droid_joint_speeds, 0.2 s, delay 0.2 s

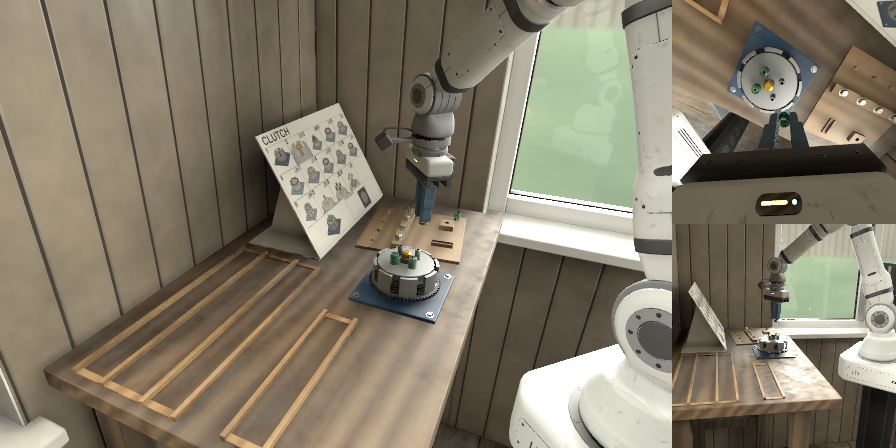R joints 83 16 115 -1 49 -73, 114 -450 156, -1 -1 -100, -16 -99 1, 15. Torso joints 504. Base. Camera 540 220 507, -31 -84 -44, -94 34 1

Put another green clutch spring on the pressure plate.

[-0.02, 0.02, 0.05, 0.00, -0.08, 0.02, 1.00, 0.000, 0.000, 0.000, 0.00]
